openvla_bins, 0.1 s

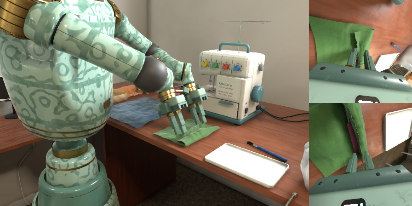R 94 101 911, 34 94 -6, 63 -27 -73, 22. L 183 71 1007, 34 94 -4, 63 -26 -73, 22. Base. Camera 416, 0 -95 -31

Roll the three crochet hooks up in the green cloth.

128 128 128 132 127 130 51 127 127 128 131 126 130 50 128 128 128
